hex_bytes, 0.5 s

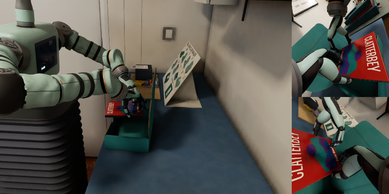R -32 401 728, 15 98 12, 76 -20 62, 40, tips 10 13 104, 17 65 106, 3 66 105. L -54 402 815, 15 98 -14, -66 20 72, 49, tips 13 -4 104, 18 -66 105, 3 -66 105. Base. Camera 1382, 1 42 91, 100 -2 0

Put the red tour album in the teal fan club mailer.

6627CDA77803793A13AE27FE7F480280080080080080080074E69BACD7F9872A1499E7E87FF7F3800800800800800800800800800
